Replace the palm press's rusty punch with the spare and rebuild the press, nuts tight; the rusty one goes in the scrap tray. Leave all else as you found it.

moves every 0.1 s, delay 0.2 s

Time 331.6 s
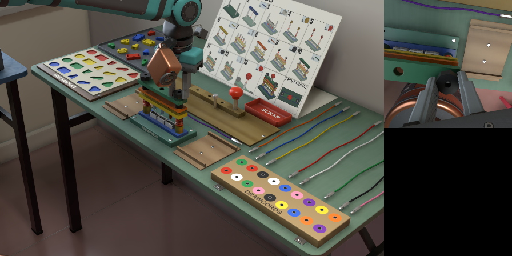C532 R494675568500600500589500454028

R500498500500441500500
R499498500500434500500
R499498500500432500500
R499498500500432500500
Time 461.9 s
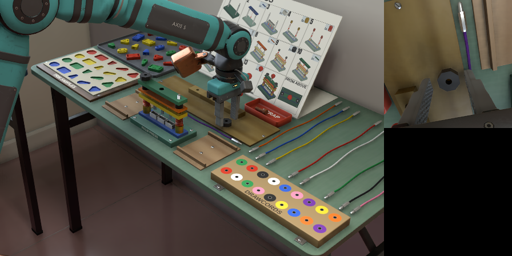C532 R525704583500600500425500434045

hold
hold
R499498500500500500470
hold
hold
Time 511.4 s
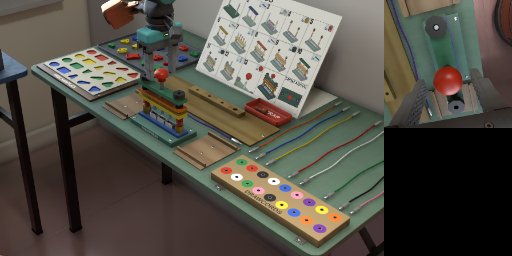C532 R482665580500600500426500433060

R525461471
R528470466
R525479470
R517487478
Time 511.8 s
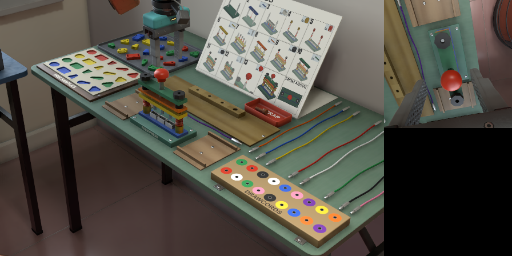C532 R489653573500600500426500433060

R509492488
hold
hold
hold
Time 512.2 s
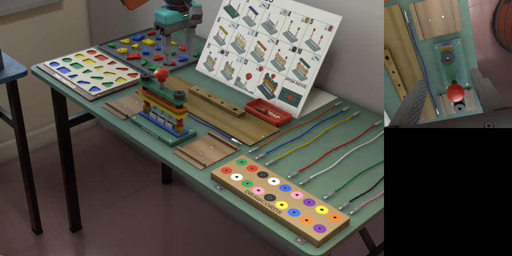C532 R494650567500600500426500433060

hold
hold
hold
hold
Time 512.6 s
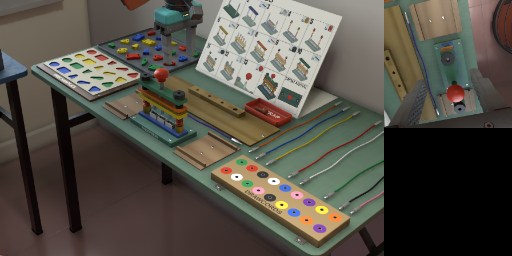C532 R494650567500600500426500433060

hold
hold
hold
hold
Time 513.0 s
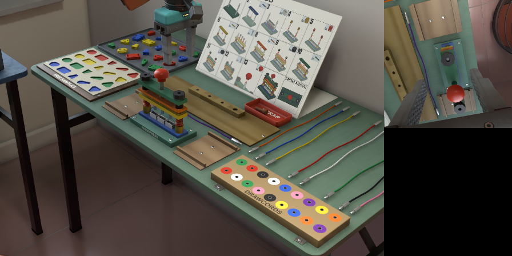C532 R494650567500600500426500433060

done
